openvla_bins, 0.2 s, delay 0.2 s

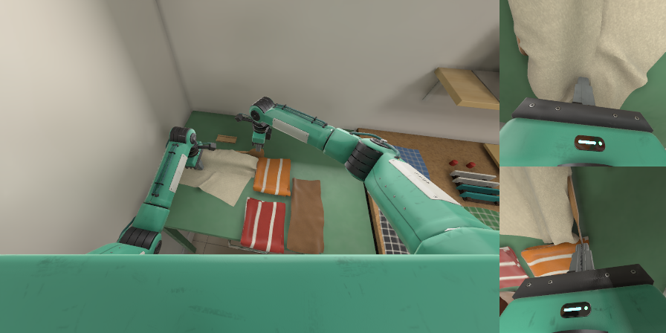R 38 -81 845, -3 56 83, 18 -81 56, 1. L -222 1 865, 9 51 85, -17 85 -49, 0. Base. Head 0 55. Camera 1505, 0 -57 -82

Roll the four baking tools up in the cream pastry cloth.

132 127 128 128 128 128 0 128 128 128 128 128 128 0 128 128 128 128 128
